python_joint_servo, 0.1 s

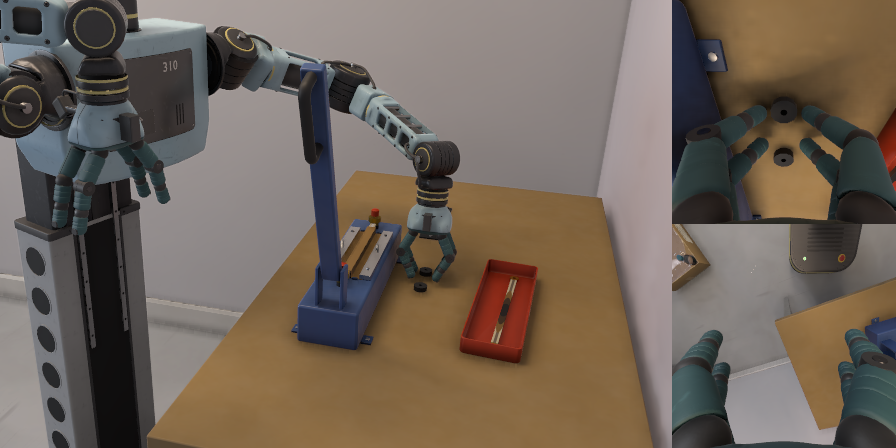R joints -3 120 24 132 -55 85 137, 329 -261 305, 0 0 -100, 0 100 0, 112, tips 19 -66 131, 19 66 131, -19 66 131, -19 -66 131. L joints 51 66 -68 92 -100 71 43, 471 349 20, 4 -12 -99, 94 33 0, 32, tips 19 24 132, 19 -24 131, -19 -24 131, -19 24 131. Torso joints 706. Base. Camera 1034 -813 640, -51 77 -38, 82 57 3
right.servo_j([-0.048, 2.086, 0.421, 2.299, -0.955, 1.475, 2.393])
right.gripper.move(0.112)
right.move_thumb(0.019, -0.066, 0.131)
right.move_index(0.019, 0.066, 0.131)
right.move_middle(-0.019, 0.066, 0.131)
right.move_ring(-0.019, -0.066, 0.131)
left.servo_j([0.894, 1.153, -1.192, 1.614, -1.754, 1.246, 0.752])
left.gripper.move(0.032)
left.move_thumb(0.019, 0.024, 0.132)
left.move_index(0.019, -0.024, 0.131)
left.move_middle(-0.019, -0.024, 0.131)
left.move_ring(-0.019, 0.024, 0.131)
torso.move(0.706)
base.move(0.000, 0.000, 0.000)

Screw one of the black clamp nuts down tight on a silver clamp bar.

left.servo_j([0.890, 1.151, -1.194, 1.610, -1.756, 1.240, 0.751])
left.move_thumb(0.019, 0.024, 0.131)
left.move_ring(-0.019, 0.025, 0.131)
